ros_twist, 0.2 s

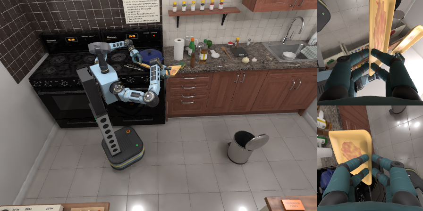R 508 -224 1147, 57 12 -82, -59 -63 -50, 2, tips 18 -10 130, 19 9 130, -19 9 130, -19 -9 130. L 414 112 1140, 7 -77 -64, 77 -37 52, 0, tips 19 8 130, 19 -7 130, -19 -7 129, -19 7 130. Base. Camera -200 -1289 2035, 35 62 -70, 85 -53 -4

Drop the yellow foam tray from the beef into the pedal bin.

right_twist: {linear: {x: 0.002, y: -0.001, z: -0.001}, angular: {x: 0.00, y: 0.00, z: 0.00}}
right_gripper: {position: 0.000}
right_thumb: {thumb_x: 0.000, thumb_y: 0.000, thumb_z: 0.000}
right_index: {index_x: 0.000, index_y: 0.000, index_z: 0.000}
right_middle: {middle_x: 0.000, middle_y: 0.000, middle_z: 0.000}
right_ring: {ring_x: 0.000, ring_y: 0.000, ring_z: 0.000}
left_twist: {linear: {x: 0.002, y: -0.001, z: -0.001}, angular: {x: 0.00, y: 0.00, z: 0.00}}
left_gripper: {position: 0.000}
left_thumb: {thumb_x: 0.000, thumb_y: 0.000, thumb_z: 0.000}
left_index: {index_x: 0.000, index_y: 0.000, index_z: 0.000}
left_middle: {middle_x: 0.000, middle_y: 0.000, middle_z: 0.000}
left_ring: {ring_x: 0.000, ring_y: 0.000, ring_z: 0.000}
cmd_vel: {linear: {x: 0.270, y: -0.181}, angular: {z: -0.10}}
